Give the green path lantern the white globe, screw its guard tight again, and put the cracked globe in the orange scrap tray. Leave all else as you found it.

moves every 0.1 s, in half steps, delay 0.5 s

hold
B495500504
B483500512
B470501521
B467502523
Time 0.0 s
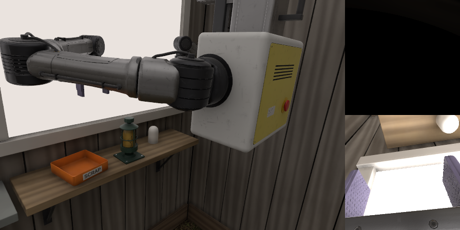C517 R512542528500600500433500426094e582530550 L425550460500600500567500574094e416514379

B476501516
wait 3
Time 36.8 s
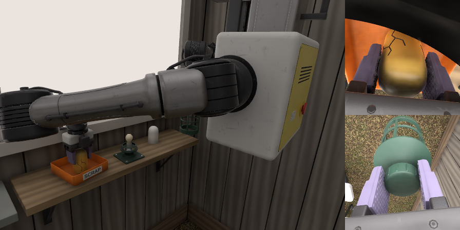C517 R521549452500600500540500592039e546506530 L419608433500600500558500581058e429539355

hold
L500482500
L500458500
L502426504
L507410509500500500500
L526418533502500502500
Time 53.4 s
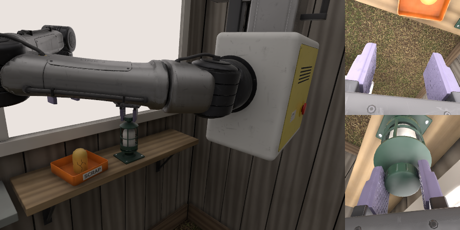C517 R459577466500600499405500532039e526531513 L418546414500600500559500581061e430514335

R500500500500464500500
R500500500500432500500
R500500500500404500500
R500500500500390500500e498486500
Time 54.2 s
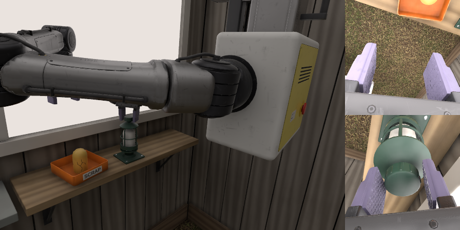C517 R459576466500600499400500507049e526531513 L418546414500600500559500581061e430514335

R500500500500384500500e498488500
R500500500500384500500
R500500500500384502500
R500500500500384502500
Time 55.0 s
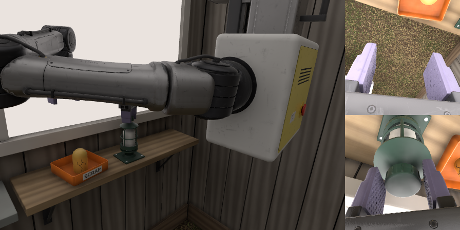C517 R459577466500600499502499400049e525528513 L418546414500600500559500581061e430515335

R500500500500384500500e500494500
R500500500500382502500
R500500500500384502500
R500502500500384500500e500496500
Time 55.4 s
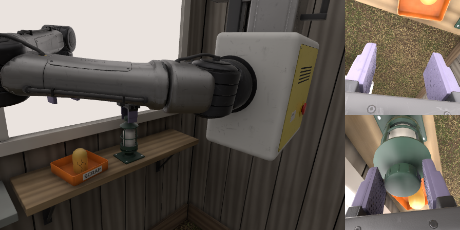C517 R459577466500600500576500434049e525527513 L418546414500600500559500581061e430514335

R500500500500384500500
R500500500500384500500
R500500500500394502500e500496500
R500500500500412502500
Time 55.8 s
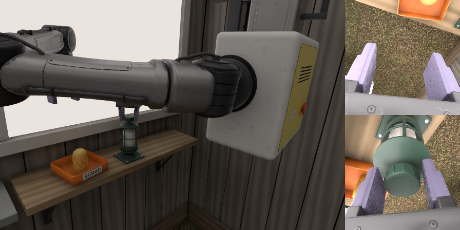C517 R459577466500600499598500522049e525527513 L418546414500600500559500581061e430514335

R500500500500448500500
R500502500500480500500
R500500500500496500500
R500500500500500500460
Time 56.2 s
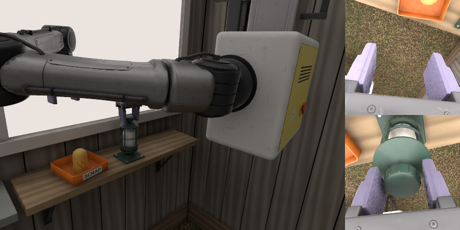C517 R459577466500600499560500580049e525526513 L418546414500600500559500581061e430514335

R500500500500500500460
R500500500500500500460
hold
R500500500500502500460
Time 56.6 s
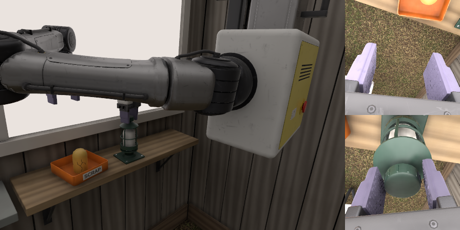C517 R459577466500600500539500592049e525526513 L418546414500600500559500581061e430513335

hold
R500500500500506500500
R500500500500534500500
R500500500500568500500e498498500
R500500500500596500500 Le500502502
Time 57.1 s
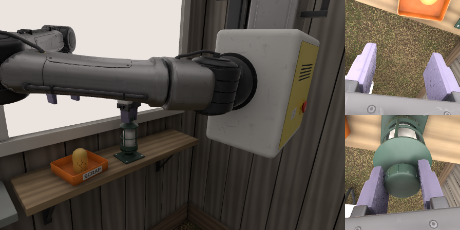C517 R459577466500600500539500592039e525526513 L418546414500600500559500581061e430513335

R500500500500608500500
R500500500500616500500
R500500500500616500500
R500500500500616498500
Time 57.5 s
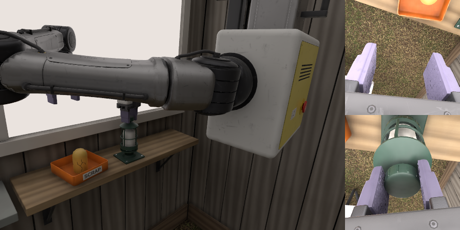C517 R459577466500600500554500584039e525525513 L418546414500600500559500581061e430514335

R500500500498618498500e500502500
R500500500498618498500
R500500500500616498500
R500500500500616498500
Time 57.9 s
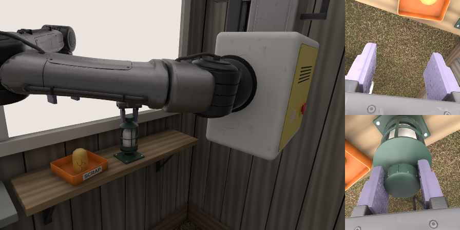C517 R459577466500600500597500522039e525526513 L418546414500600500559500581061e430514335

R502500500500616498500e500502500
R502500500498618498500
R502500500498618498500
R502500500498618498500
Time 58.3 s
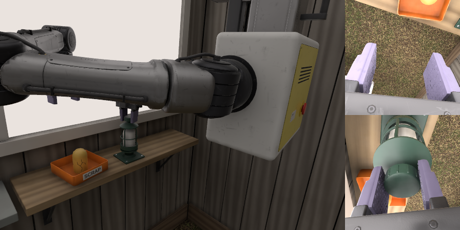C517 R458577466499600500576500435039e525527513 L418546414500600500559500581061e430514335

R502500500498616500500e500502500
R502500500498616500500
R502500500498618500500
R502500500498618500500
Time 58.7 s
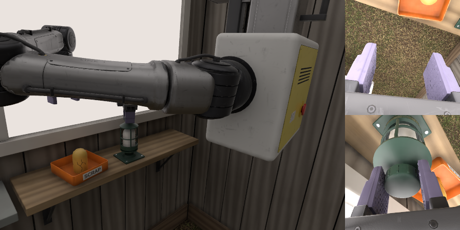C517 R458577466500600500513500401039e525528513 L418546414500600500559500581061e430514335

R502500500498616500500
R500500500498616500500e500504500
R500500498498614500500
R500500498498606500500
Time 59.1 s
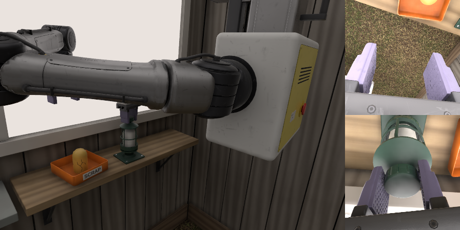C517 R459577466500600501427500431039e525529513 L418546414500600500559500581061e430514335

R500500500500588500510
R500500500500554500500
hold
hold
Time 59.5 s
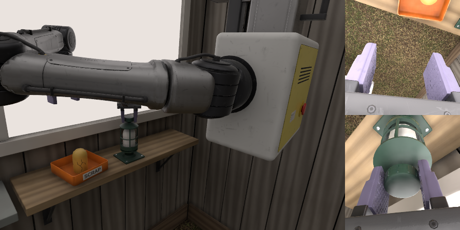C517 R459578466500600500400500507039e525531513 L418546414500600500559500581061e430514335

R500500498500500500500
hold
hold
hold
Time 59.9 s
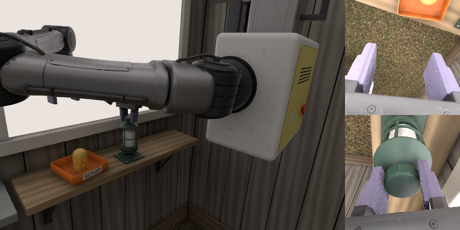C517 R459578466500600500412500547039e526532513 L418546414500600500559500581061e430514335

R500500502500466500500
R500500502500430500500e500488502
R500500500500402500500
R500500500500390502500
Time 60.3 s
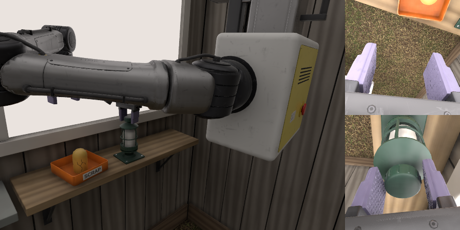C517 R459578466500600500412500547049e525532513 L418546414500600500559500581061e430514335

R500500500500384502500
R500500500500384500500e502492502
R500500500500384500500
R500500500500384500500
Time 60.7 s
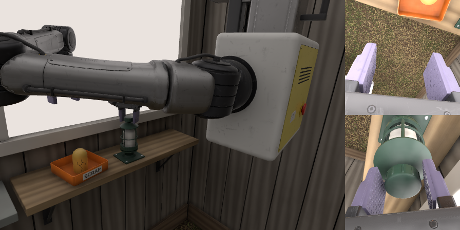C517 R459578466500600500400500507049e525531513 L418546414500600500559500581061e430514335

R500500500500384500500e498490500
R500498500500382500500
R500498500500382500500
R500500500500384500500
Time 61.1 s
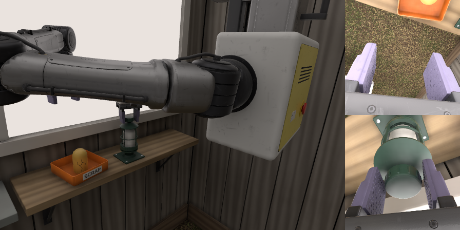C517 R459578466500600500427500431049e526530513 L418546414500600500559500581061e430513335

R500500500500384500500e500494500
R500500500500384500500
R500500500500382502500
R500502500500382502500e500490502
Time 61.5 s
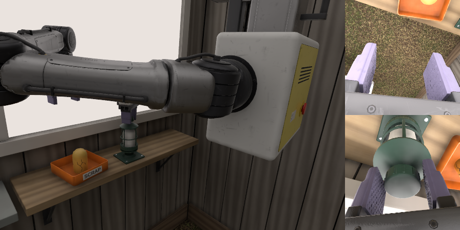C517 R459577466500600500502500400049e525528513 L418546414500600500559500581061e430514335

R500500500500384500500
R500498500500384500500
R500500500500384500500
R500502500500382502500
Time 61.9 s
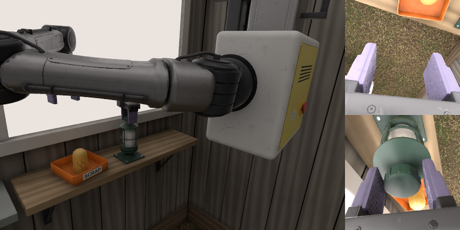C517 R459578466500600499582500443049e525528513 L418546414500600500559500581061e430513335

R500500500500382502500e500494500
R500500500500386500500
R500500500500396500500
R500502500500412500500
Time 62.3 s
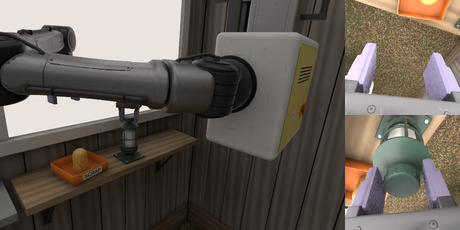C517 R459578466500600499599500512049e525527513 L418546414500600500559500581061e430514335

R500498500500446500500
hold
hold
R500500500500500502460
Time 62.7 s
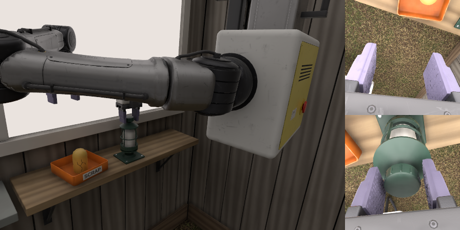C517 R459578466500600499561500580049e525526513 L418546415500600500559500581061e430513335

R500500500500500500460
R500500500500500500460
hold
R500500500500500500460
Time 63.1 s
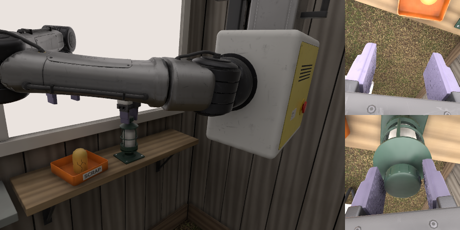C517 R459578466500600499540500592049e525526513 L418546414500600500559500581061e430513335

hold
R500500500500506500500
R500500500500536500500e498492500
R500500500500568500500
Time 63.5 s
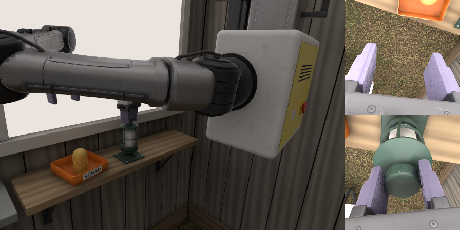C517 R459578466500600500540500592039e525526513 L418546414500600500559500581061e430513335

R500500500500594500500
R500500500500610500500
R500500500500616500500
R500500500500616500500e500500500
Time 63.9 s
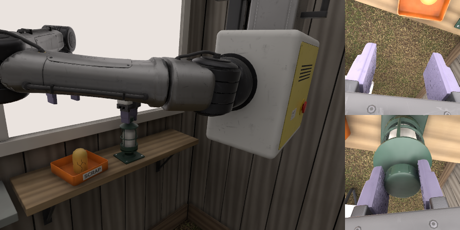C517 R459578466500600499554500584039e525525513 L418547414500600500559500581061e430513335

R500500500500618500500
R500500500500618498500
R500500500500616498500
R500500500500616498500e502506500
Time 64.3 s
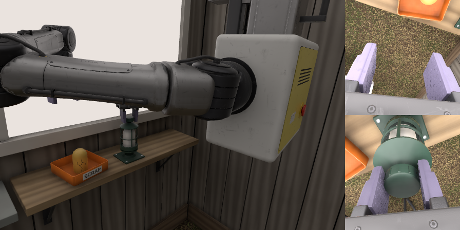C517 R459578466500600500594500533039e525526513 L418546414500600500559500581061e430514335

R500500500498616498500
R500500500498618498500e500500500
R502500500498618500500
R502500500498618500500
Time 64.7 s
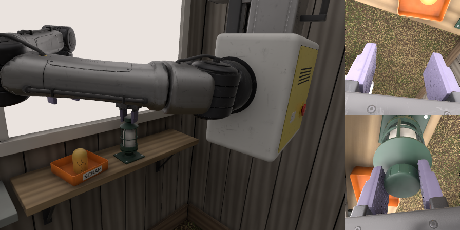C517 R459578466500600500588500452039e525527513 L418546414500600500559500581061e430514335

R500500500498616498500
R500502500498616498500e502508500
R500502500498616500500
R500502500498618500500
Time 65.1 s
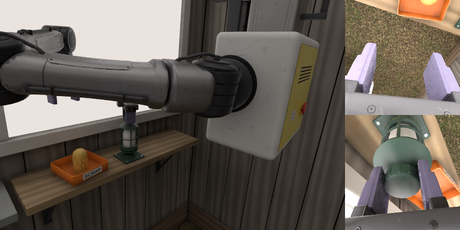C517 R459578466499600500513500401039e525528513 L418546414500600500559500581061e430514335

R502502500498618500500e502508502
R500502500498618500500
R500502500500616500500
R500502500500614500500e500504500
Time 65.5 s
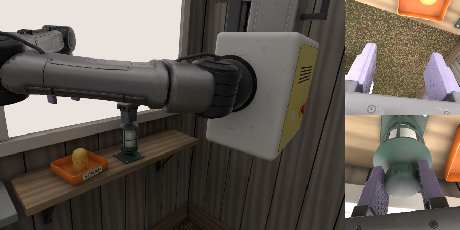C517 R459578466500600500435500424039e525529513 L418546415500600500559500581061e430513335

R500502500500606500500
R500502500500588500510
R500500500500554500500
hold
